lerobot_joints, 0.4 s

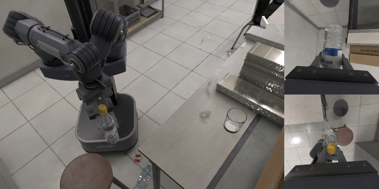R joints -33 70 26 41 -39 89 -172, 518 171 253, 0 -1 -100, 71 -71 0, 30. L joints -8 62 7 120 43 -84 -22, 526 175 114, 83 41 -38, -44 90 0, 56. Torso joints 515. Camera 982 340 824, -67 -2 -75, 3 100 -6
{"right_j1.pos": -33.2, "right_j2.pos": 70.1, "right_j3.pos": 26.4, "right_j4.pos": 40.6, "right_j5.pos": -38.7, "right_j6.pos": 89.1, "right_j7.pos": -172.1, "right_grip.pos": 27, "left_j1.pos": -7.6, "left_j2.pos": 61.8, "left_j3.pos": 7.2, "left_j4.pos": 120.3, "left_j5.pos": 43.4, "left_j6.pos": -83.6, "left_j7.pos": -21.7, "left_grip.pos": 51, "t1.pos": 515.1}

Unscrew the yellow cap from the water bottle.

{"right_j1.pos": -35.0, "right_j2.pos": 69.6, "right_j3.pos": 26.1, "right_j4.pos": 35.5, "right_j5.pos": -37.9, "right_j6.pos": 93.9, "right_j7.pos": -170.6, "right_grip.pos": 0, "left_j1.pos": -7.3, "left_j2.pos": 61.7, "left_j3.pos": 7.0, "left_j4.pos": 120.5, "left_j5.pos": 43.0, "left_j6.pos": -83.8, "left_j7.pos": -21.1, "left_grip.pos": 47, "t1.pos": 515.3}
